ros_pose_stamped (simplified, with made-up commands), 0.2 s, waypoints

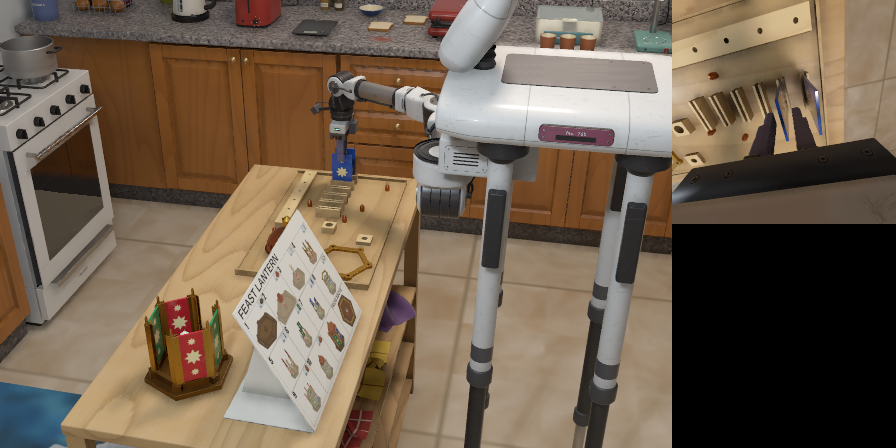R 603 -544 122, 1 -1 -100, 1 -100 1, 24. Base. Camera 53 1685 1181, 22 -84 -49, -97 -24 -2
pose: {position: {x: 0.6031, y: -0.5440, z: 0.1220}, orientation: {x: 1.000, y: 0.003, z: 0.003, w: 0.003}}
gripper: {position: 0.0237}
base: {forward: 0.0000, left: 0.0000, turn_left: 0.000}

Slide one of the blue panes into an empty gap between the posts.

pose: {position: {x: 0.6029, y: -0.5435, z: 0.1151}, orientation: {x: 1.000, y: 0.002, z: 0.003, w: 0.003}}
